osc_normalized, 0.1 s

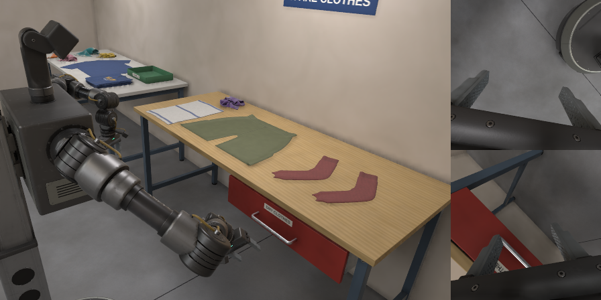R 559 -382 79, 65 -22 -73, -56 51 -65, 76. L 357 402 188, 0 0 -100, -84 -55 0, 110. Base. Camera -121 -1073 968, 56 70 -44, 79 -61 4

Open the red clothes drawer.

[0.052, 0.040, 0.007, -0.041, -0.043, 0.074, -0.33, 0.000, 0.000, 0.000, 0.000, 0.000, 0.000, -1.00, 0.000, 0.000, 0.000]
